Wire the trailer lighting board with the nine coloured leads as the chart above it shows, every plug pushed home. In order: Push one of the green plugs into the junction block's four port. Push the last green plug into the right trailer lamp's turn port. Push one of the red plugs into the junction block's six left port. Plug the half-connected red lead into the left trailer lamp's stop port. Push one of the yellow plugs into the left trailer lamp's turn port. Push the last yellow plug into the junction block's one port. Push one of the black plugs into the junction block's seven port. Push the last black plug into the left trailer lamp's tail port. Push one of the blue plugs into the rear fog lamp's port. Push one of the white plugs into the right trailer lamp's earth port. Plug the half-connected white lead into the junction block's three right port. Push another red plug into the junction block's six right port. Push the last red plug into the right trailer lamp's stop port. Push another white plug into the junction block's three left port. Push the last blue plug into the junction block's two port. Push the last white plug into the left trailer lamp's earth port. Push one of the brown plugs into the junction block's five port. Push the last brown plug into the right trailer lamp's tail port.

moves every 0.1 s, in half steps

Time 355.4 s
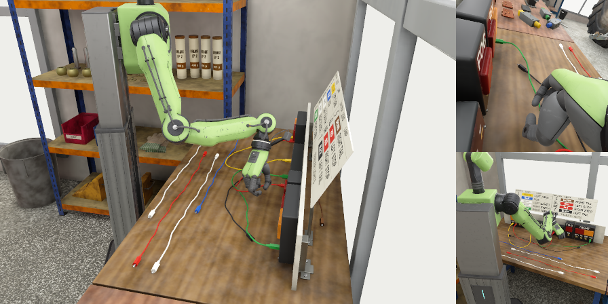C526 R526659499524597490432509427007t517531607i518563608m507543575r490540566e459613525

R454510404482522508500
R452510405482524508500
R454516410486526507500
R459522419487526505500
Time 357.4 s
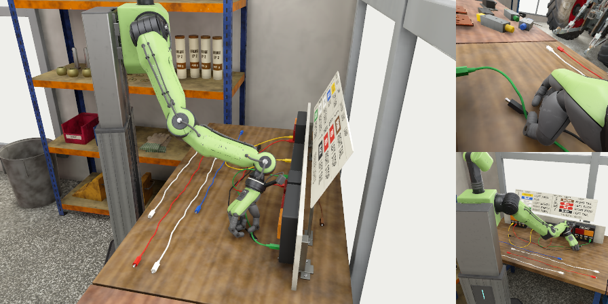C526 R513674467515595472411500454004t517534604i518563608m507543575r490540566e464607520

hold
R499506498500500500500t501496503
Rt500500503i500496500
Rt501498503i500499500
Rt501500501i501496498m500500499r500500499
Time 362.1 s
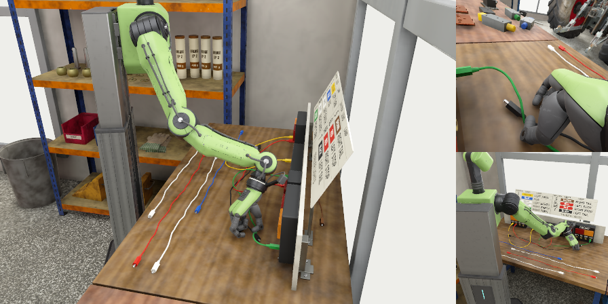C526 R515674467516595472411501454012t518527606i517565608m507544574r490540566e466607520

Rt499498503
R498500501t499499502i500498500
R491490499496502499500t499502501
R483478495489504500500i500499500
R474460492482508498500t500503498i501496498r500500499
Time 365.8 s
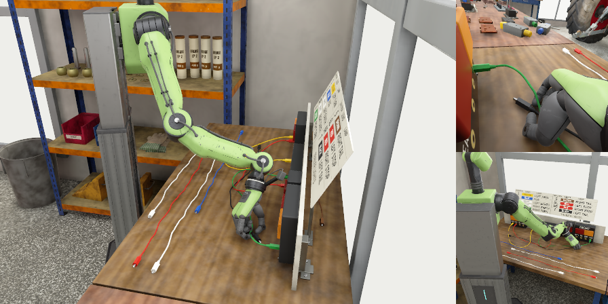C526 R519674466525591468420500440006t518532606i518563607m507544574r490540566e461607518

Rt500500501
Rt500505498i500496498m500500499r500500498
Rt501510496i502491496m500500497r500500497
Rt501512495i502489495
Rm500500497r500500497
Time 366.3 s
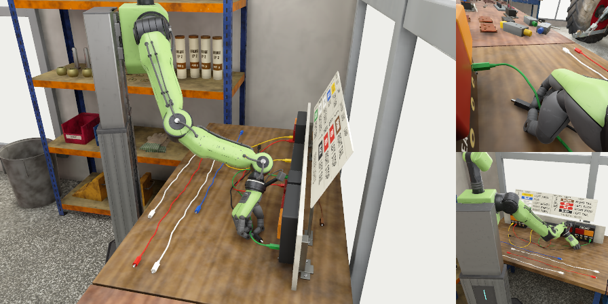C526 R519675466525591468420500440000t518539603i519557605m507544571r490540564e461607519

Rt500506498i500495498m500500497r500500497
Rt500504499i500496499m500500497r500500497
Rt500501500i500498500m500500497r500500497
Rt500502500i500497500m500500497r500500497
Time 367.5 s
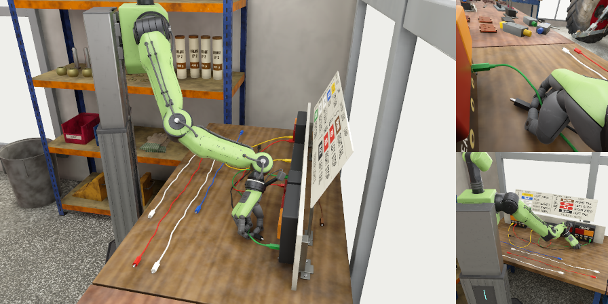C526 R519675466525591468420500440000t518540605i519556606m507545563r490542556e461607519

R485498519499500502500
R474496532497500505500
R467494539497502505500
R469486538497502503500t501507497i501493497
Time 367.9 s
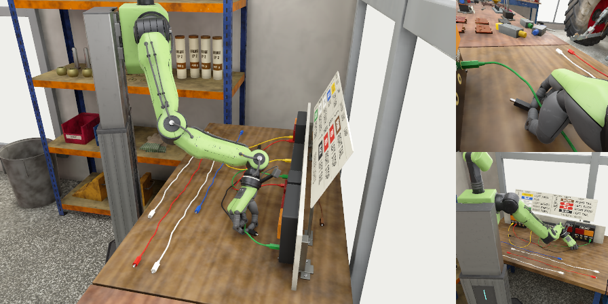C526 R514674471522591466420497440000t518540605i519556607m507545563r490543555e455609518

R476474532495502504500t500504498i500496498
R482466524495500504500i501495498
R487466518495500504500t501506497i501493497
R491474511497500503500t501505497i501495497
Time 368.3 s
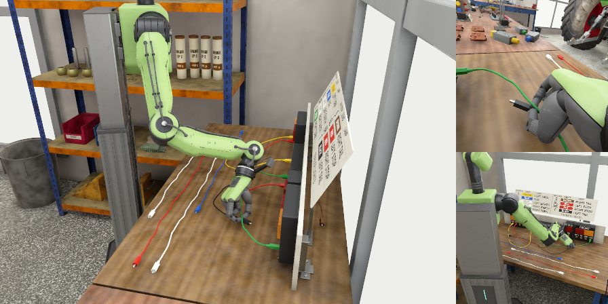C526 R510668477520590462420493440000t517540606i519556607m507545563r490543555e450609516

R495486506t501505498i501495498
Ri501495498
hold
hold
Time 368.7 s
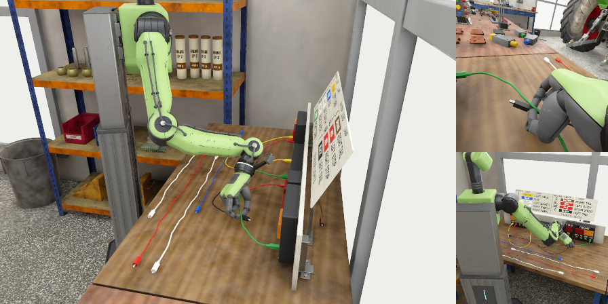C526 R509666477519590462420492441000t518539606i519555608m507545563r490543555e449609516

R501484502499496502500
R504466507500490506500
R514450525501480510500
R521446544505474509500
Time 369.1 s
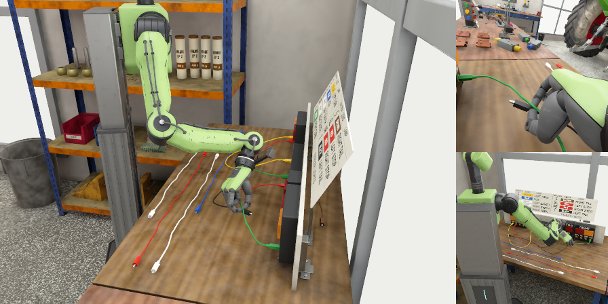C526 R511660480519591463425489435000t518539606i519555608m507545563r490543555e449607514

R528458563510468505500
R537476577515464502500
R544498581521462500500t501506497i501494497
R549514575522464498500t501508496i501493496
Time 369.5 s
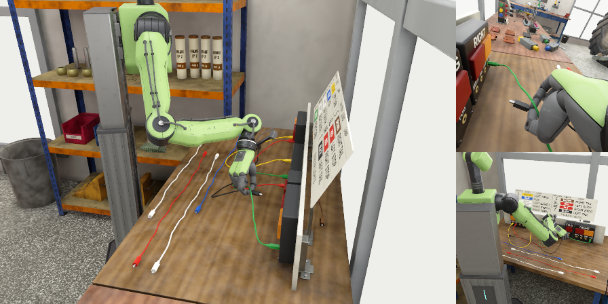C526 R518654495524595478444495417000t518539606i519555608m507545563r490543555e448609516

R551532562520466496500t501509495i501492495
R548542544517470495500t501506497i501495497
R539542526512478497500i501494497
R526534511508486498500t501508496i501493496
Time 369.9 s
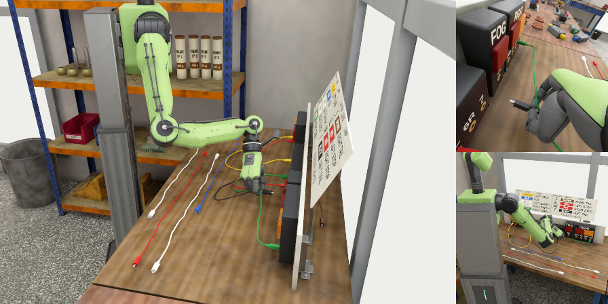C526 R528662505529596496463507407000t517540606i519555608m507545563r490543555e450613522

R514520504504492499500t501509495i501492495
Rt501506497i501495497
hold
hold
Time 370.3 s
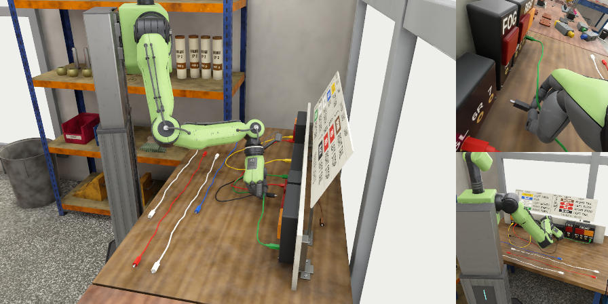C526 R530665506529596499467509406000t517540606i519556608m507545563r490543555e450614523

hold
hold
R498498499
hold
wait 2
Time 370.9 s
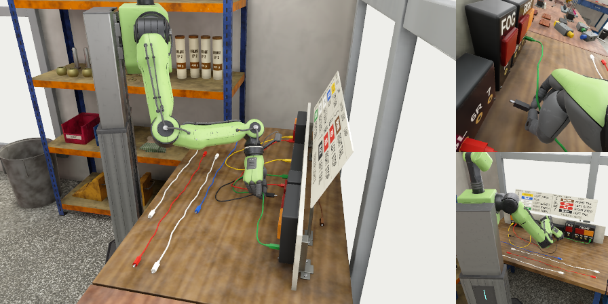C526 R529665506529596498467509406000t517540606i519556608m507545563r490543555e450614523

R514498498501496504500
R528498496502490506500
R532498497502488506500
R528498496502490506500
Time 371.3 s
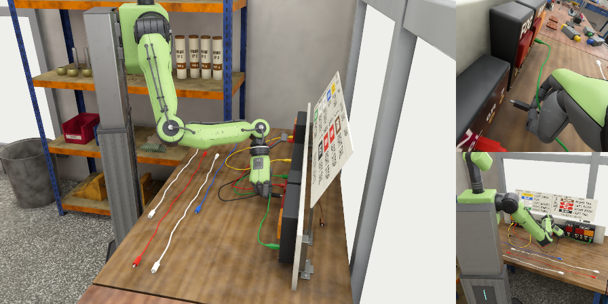C526 R535664505526597501472508404000t517540606i519556608m507545563r490543555e454614524

R520498496
R514498498
R512498499
R512498499
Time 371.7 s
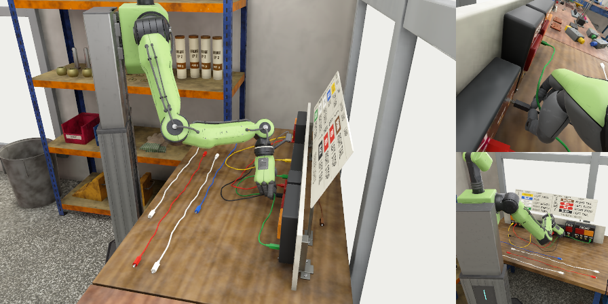C526 R538664505525597502473509404000t517540606i519556608m507545563r490543555e458613525

R508498500499500498500
Rt502507496i502493496
Rt502508495i502492496
R504500499500498500500t502509495i501491495
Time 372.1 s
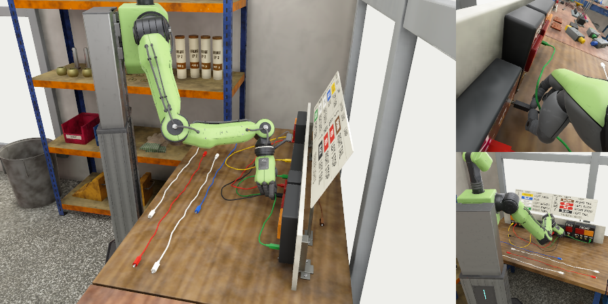C526 R538664505525597502473509404000t517540606i520556608m507545563r490543555e458613525

Rt502510494i501490494
Rt503512493i502489493
Ri503488493
R504498501
R512498499
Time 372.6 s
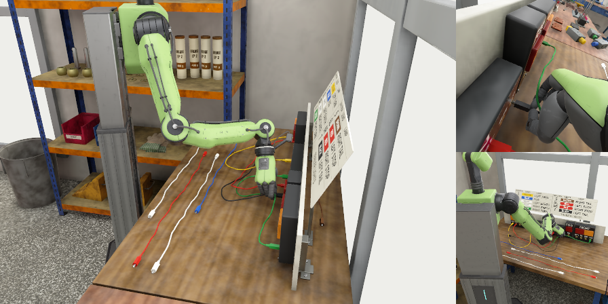C526 R538664505525597502474509404000t516540606i519556608m507545563r490543555e458613525

R518496499501500498500
R524496497
R529494498501500496500
R525496499
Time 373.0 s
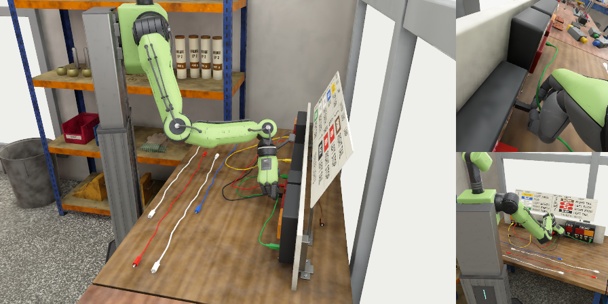C526 R540664504526597503473510404000t515540606i519556608m507545563r490543555e460613526

hold
R518494499499498498500
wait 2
R510496497
R501498498498500501500t504512493
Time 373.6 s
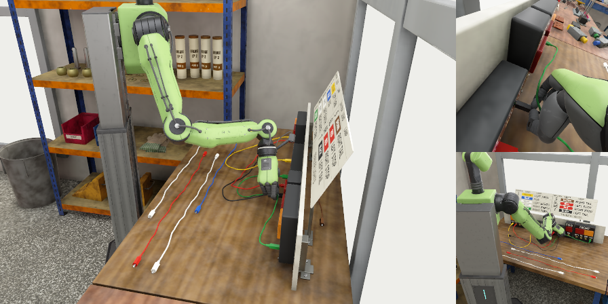C526 R540664504526596503474510404000t515540606i519556608m507545563r490543555e460613526

R498500499499500502500t503508495i502492495m500500502r500499502
R498500501t502500498i500499498m500499507r500499505
R498498501t502494500i500504500r500496507
Rt501493500i499505500m499500506r500497507
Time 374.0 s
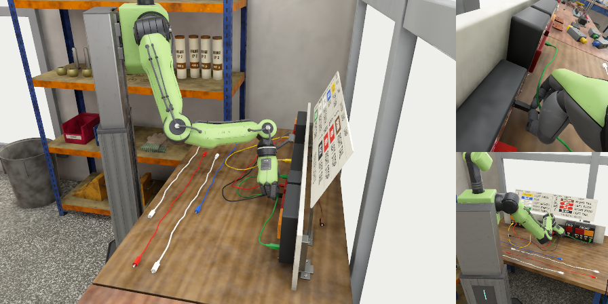C526 R540664504525597503474509404000t517539606i519557607m507544569r490541560e460613526

Rt501494501m500500502r500499506
Rt500497501i499503501m500500502
Rt500500501m500500502
R498498501t500501500
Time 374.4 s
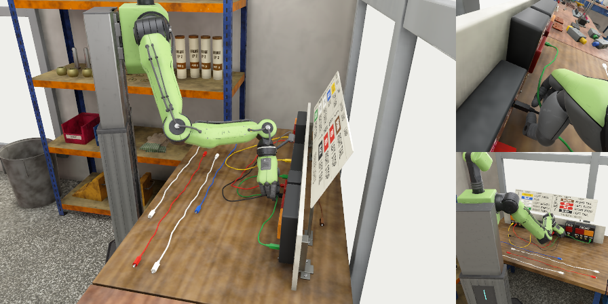C526 R539664504525597503474509404005t518533607i518562608m507544572r490540566e459613526

R488488501498500501500i500499500m500500502
R475476501494500502500t500504500i501495500m500500502
R459472495490502503500t500504500i501494499
R447478490489502505500i501494499
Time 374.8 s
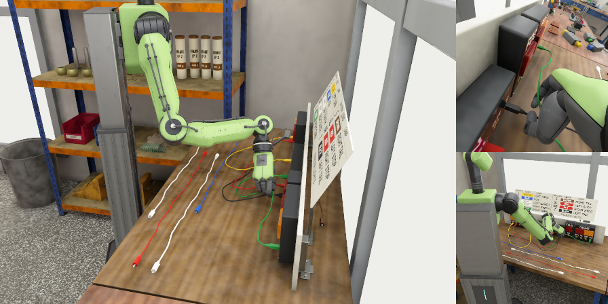C526 R535660504524597499473505404000t518536607i518558608m506544574r490540566e455612523

R442490486489502505500i501494500
R443500483490502503500
R444512481492502502500t500501500i501495500
R446520480492500502500t500496500i499507499
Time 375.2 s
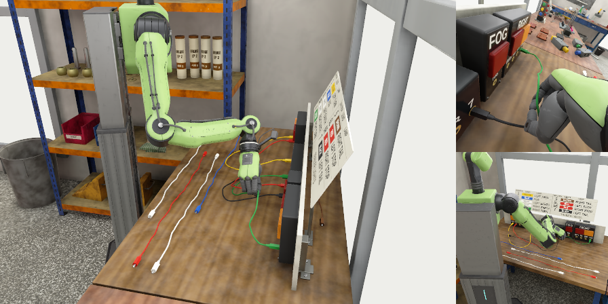C526 R522660500522597491472498404000t518538607i520552608m506544574r490540566e446610517

R449530481495500504500t500491501i499513499
R453534482t500498500i499505500
R465536485t500493500i499508500
R474532491t499487500i498513500
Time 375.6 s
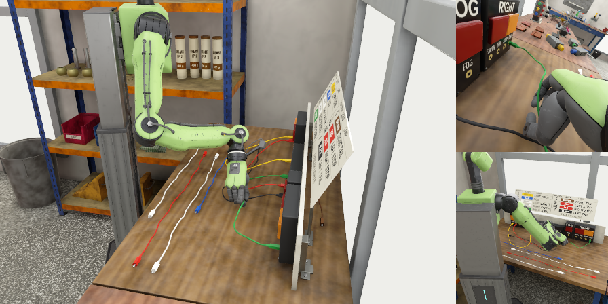C526 R513667496520597489472495404005t518533607i518561608m506544574r490540566e438608514

R487518498t498481504i497522506
R496502499t497482512i497524517
R500494500t498482516i498514515
R501494502t501488512
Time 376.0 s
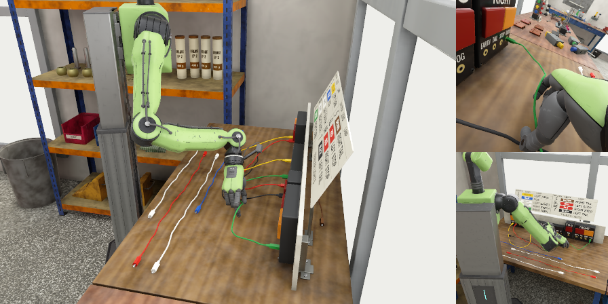C526 R511668495520597489472495404041t515510619i515589623m506544574r490540566e436608514

R501494502t501493505i500502502
R500494500498500501500
R500494500t499499501
Rt500499500
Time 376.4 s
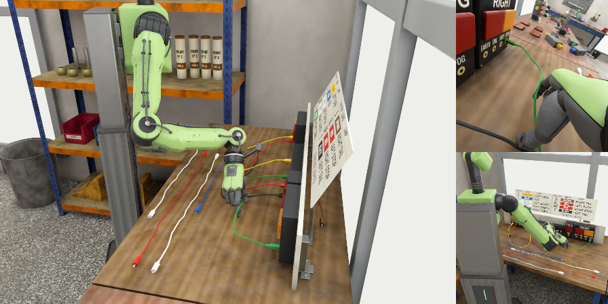C526 R511667496520597488472494404049t516503624i515591625m506544574r490540566e436608514

Rt499499500
hold
R498500501
R484502501
R467502501498500501500
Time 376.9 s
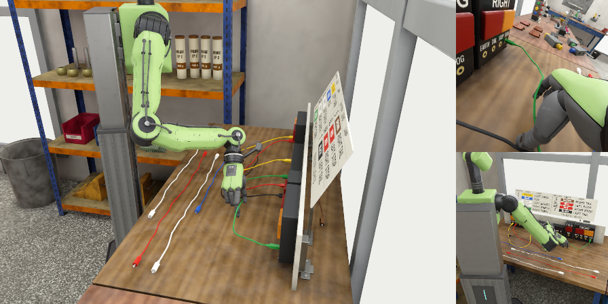C526 R510667496520597488472494404050t515503624i515591625m506544574r490540566e435608513

R454494505497500503500
R449484511495500504500
R456468515494500502500
R470458517494500500500
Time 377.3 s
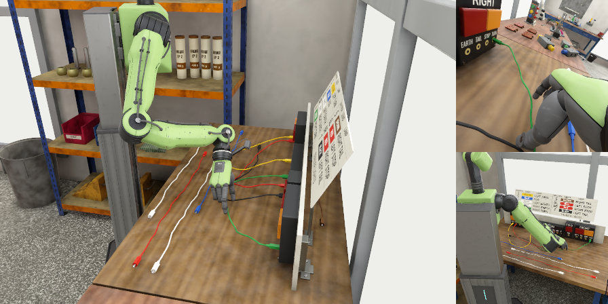C526 R500664497519597485472490405050t515503624i515591625m506544574r490540566e429604509

R484458517494500500500
R491466513496500501500
R498480507
hold
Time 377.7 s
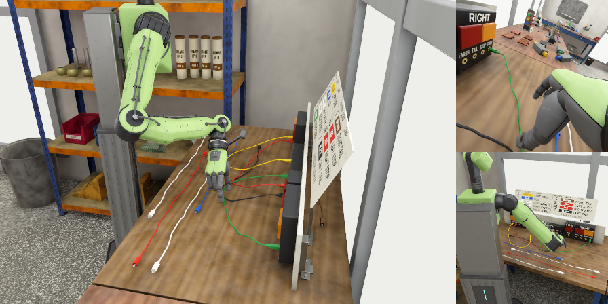C526 R497657500519596481472487405050t515502624i515591625m506544574r490540566e428601507

hold
hold
R502500506500492506500t501504497i501492491
R506498513502482514500t501510489i501487482
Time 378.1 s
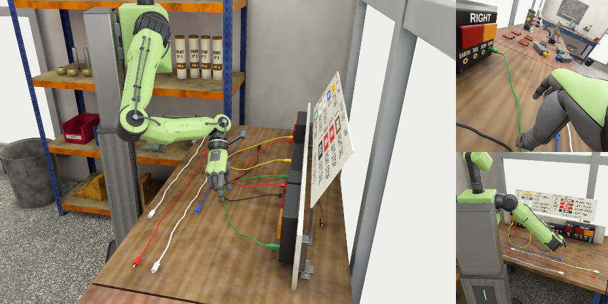C526 R497657500517597482474487404047t515504624i515588624m506544574r490540566e428601507

R516502533507468517500t501512483i501489484
R526506553513458517500t500509486i501491491
R536510575518454513500t500510492i501490498
R543514590521452508500t501510497i502488499
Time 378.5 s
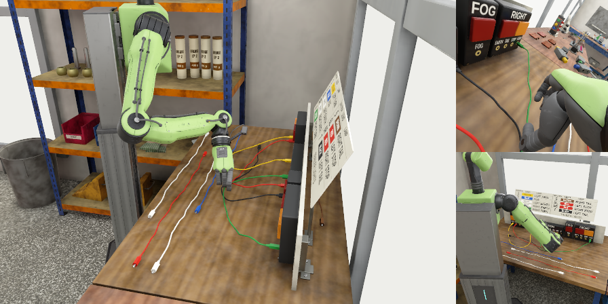C526 R502658511509599494503494400026t516517607i516573608m506544574r490540566e429605511

R544516595524454504500t501512499i501492500
R543516598523456500500i501495500
R543514598522458496500t501505500i500497500
R541512599521460492500i500499500
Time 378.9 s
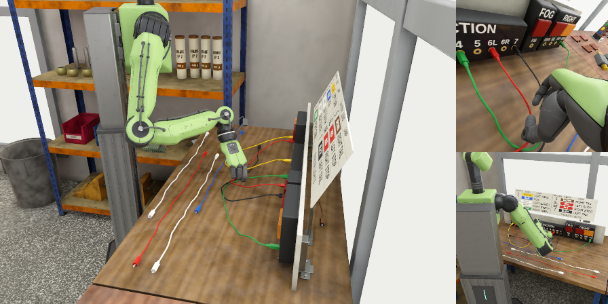C526 R511661532507599513535510407010t517529607i518564608m506544574r490540566e429614522

R540510601520462490500t500497499i501496499m500500499r500500499
R540510601518462489500t500499500i500499500m500499500r500501500
R538510602515460487500t500501499i500498499
R536508602513458486500t501507498i501494498m500500498r500500498
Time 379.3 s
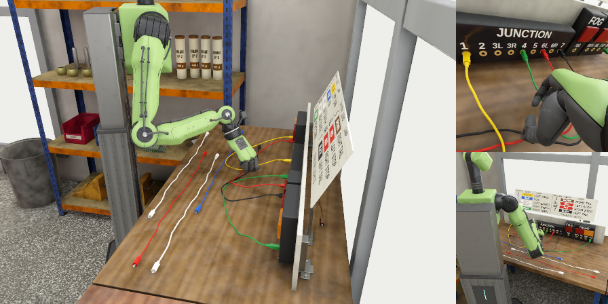C526 R520663553508596528561517422009t518529606i518562607m506543574r490541566e430622536

R534508603510456483500t500501500i500499500m500501500r500499500
R533510599505454480500t500504499i500497499m500500499r500500499
R528510583498454478500t500499501i499504501m500500502r500500501
R521510565491456477500r500500501
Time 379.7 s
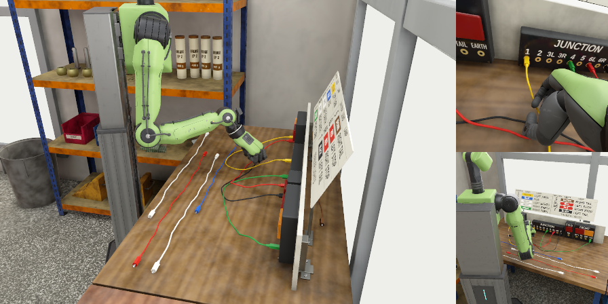C526 R527665573511594534585509447003t518533605i518559606m507543573r490540565e429627552

R514510540488466481500
R508506521490478486500
R502504508494488493500i500501501
hold
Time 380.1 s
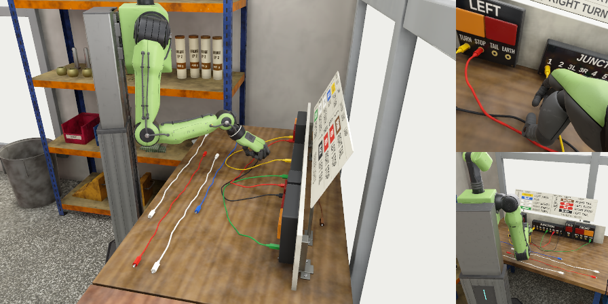C526 R529666579515594530593497464006t518532606i518562607m506543575r490540566e427628556

hold
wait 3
R501500502
hold
hold
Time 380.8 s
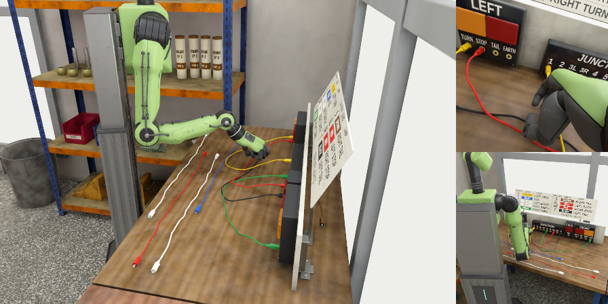C526 R529666579514594530593497464007t518532606i518563608m506543575r490540566e427628557

hold
B500500505
B500500519
B500500538
R501500502 B500500552
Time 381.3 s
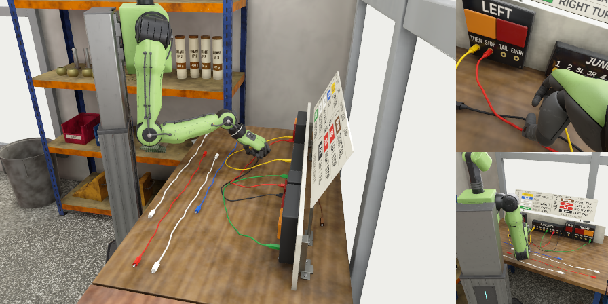C526 R531666585513594530595497469007t518532606i518563608m506543575r490540566e430628557

B500500557
R500500502 B500500552
B500500539
B500500519
